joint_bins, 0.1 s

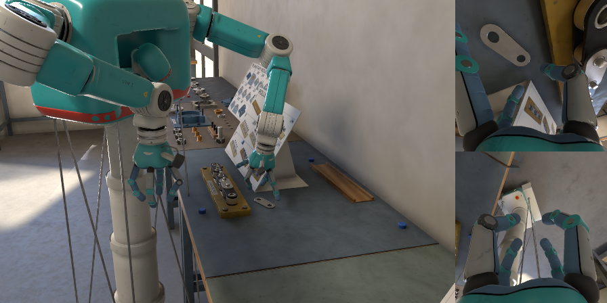R joints 73 64 -98 133 68 -67 -116, 294 -239 201, -1 0 -100, -90 -43 1, 44, tips 0 -29 123, 29 0 123, 0 29 123, -29 0 123. L joints 63 40 -102 95 -102 63 -43, 329 219 53, -22 9 -97, -41 -91 0, 37, tips 0 26 123, 97 0 108, 0 -25 123, -96 0 108. Torso joints 668. Base. Camera 813 -889 597, -44 83 -34, 88 47 -1

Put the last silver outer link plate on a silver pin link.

128 128 128 128 128 128 128 90 128 128 128 128 128 128 128 128 128 128 128 128 127 130 129 131 115 121 135 82 128 128 128 128 128 128 128 128 128 128 128 128 128 128 128 128
